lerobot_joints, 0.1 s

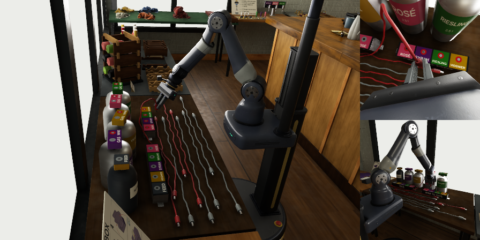R joints 32 40 102 64 28 -117, 517 -174 136, 54 16 -83, 45 -88 13, 16. Torso joints 513. Base. Camera 698 1295 891, -18 -85 -49, -98 17 6
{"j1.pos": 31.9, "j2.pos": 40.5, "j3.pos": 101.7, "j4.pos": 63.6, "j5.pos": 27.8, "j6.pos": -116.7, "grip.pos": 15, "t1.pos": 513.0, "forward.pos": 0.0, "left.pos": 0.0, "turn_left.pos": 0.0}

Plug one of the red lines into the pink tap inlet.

{"j1.pos": 28.0, "j2.pos": 41.2, "j3.pos": 104.8, "j4.pos": 82.4, "j5.pos": 27.1, "j6.pos": -125.2, "grip.pos": 0, "t1.pos": 513.0, "forward.pos": -0.1, "left.pos": 0.1, "turn_left.pos": 0.0}
